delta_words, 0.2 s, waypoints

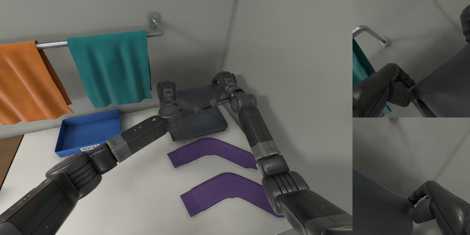R 185 446 663, -15 68 72, -14 -74 66, 2, tips 16 35 124, 22 53 126, 7 52 127, -13 48 122, -27 49 110. L -27 444 594, -7 67 73, 7 74 -67, 3, tips 16 -33 124, 21 -52 126, 3 -50 126, -12 -48 122, -28 -88 110. Base. Head -6 45. Camera 1447, 0 71 70, 100 0 0

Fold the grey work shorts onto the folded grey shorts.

R right 8 down 16 near 18 tipaway 2 cw 2 tipleft 1 close 2t503534483i496478489m498486492r500501500l500500500 L right 3 down 18 near 19 tipaway 3 cw 1 close 3t504466484i497524488m502511494r500500500l500499500 B500499500 E501501
